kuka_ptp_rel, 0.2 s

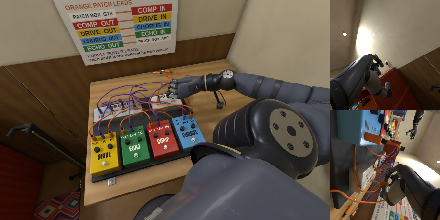R joints 109 124 -126 126 136 -27 -146, 396 -397 113, 90 -8 -44, 11 99 3, 2, tips 18 34 107, 20 56 108, 6 45 62, -10 44 56, -22 42 51. L joints -1 65 -13 139 153 49 -97, 521 285 229, 86 0 -50, -50 0 -86, 33, tips 15 -13 110, 15 -80 110, 7 -43 74, -10 -40 66, -21 -39 60. Torso joints 655. Base. Head -46 52. Camera 102 -54 540, 43 -44 -79, -72 -69 0

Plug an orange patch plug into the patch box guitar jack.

R: PTP_REL {A1 0.98, A2 -0.09, A3 -1.88, A4 -0.40, A5 -0.03, A6 0.45, A7 -1.01}
R: GRIP(0.0)
L: GRIP(34.0)
